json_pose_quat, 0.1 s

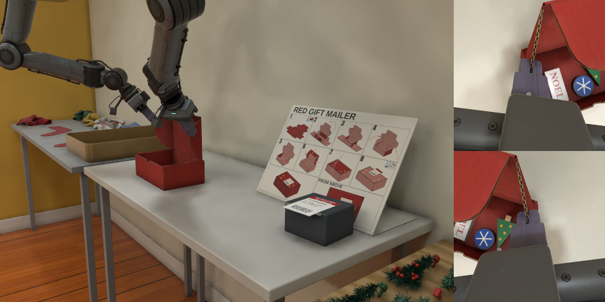R 372 -138 186, 59 28 -76, 44 -90 1, 2. L 377 125 186, 58 -29 -76, -45 -89 -1, 2. Base. Camera -269 -1239 392, 57 80 -21, 82 -58 0
{"right": {"position": [0.372, -0.138, 0.186], "rotation": [0.073, -0.914, -0.213, -0.337], "gripper": 0.002}, "left": {"position": [0.377, 0.125, 0.186], "rotation": [0.079, 0.912, -0.220, 0.338], "gripper": 0.002}, "base": [0.000, 0.000, 0.000]}

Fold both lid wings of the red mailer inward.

{"right": {"position": [0.367, -0.129, 0.185], "rotation": [0.049, -0.925, -0.139, -0.351], "gripper": 0.000}, "left": {"position": [0.371, 0.117, 0.184], "rotation": [0.051, 0.923, -0.148, 0.352], "gripper": 0.000}}
